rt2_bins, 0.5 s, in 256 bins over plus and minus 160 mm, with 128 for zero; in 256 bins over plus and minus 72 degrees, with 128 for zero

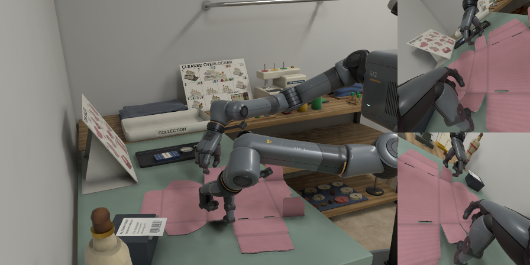R 703 -71 43, 7 4 -100, 65 76 8, 34, tips 15 12 110, 27 80 111, 6 44 75, -13 40 67. L 728 207 43, 5 -6 -100, -49 87 -8, 33, tips 16 -12 110, 27 -79 111, 6 -44 75, -13 -40 67. Base. Camera 864 1033 581, -11 -94 -33, -99 13 -5

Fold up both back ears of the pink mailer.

0 134 166 143 128 127 113 179 129 128 128 128 128 128 128 128 128 128 128 128 127 89 143 128 128 142 179 129 128 128 128 128 128 128 128 128 128 128 128 128 128 128
